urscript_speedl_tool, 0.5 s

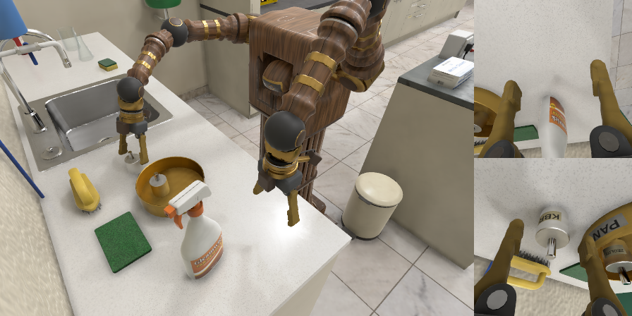R -344 577 645, -15 95 -27, 86 0 -51, 81. L 78 504 388, 0 100 0, 62 0 -79, 100. Camera 636, -1 68 73, 100 2 0

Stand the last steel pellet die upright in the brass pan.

speedl(in_tool([0.001, 0.000, 0.022, -0.01, 0.01, 0.00]), a=5) # right
rq_move(50) # right
speedl(in_tool([0.000, 0.000, 0.000, 0.00, 0.00, 0.00]), a=5) # left
rq_move(0) # left
